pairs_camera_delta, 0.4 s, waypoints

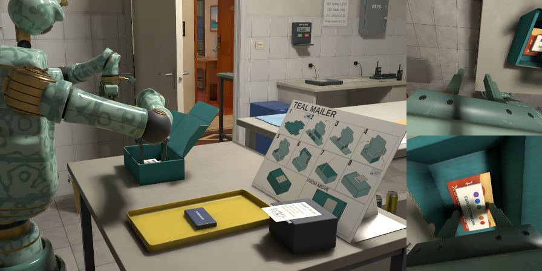R -175 91 1437, 0 97 24, 92 -9 38, 67. L -353 -78 1604, -1 97 25, 29 24 -93, 46. Base. Camera 478, 0 -97 -25

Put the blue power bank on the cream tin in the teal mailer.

R: position x=+7 y=-58 z=-50 grip=+9 | L: position x=+0 y=+0 z=+0 | base forward=+0 left=+0 turn_left=+0.0
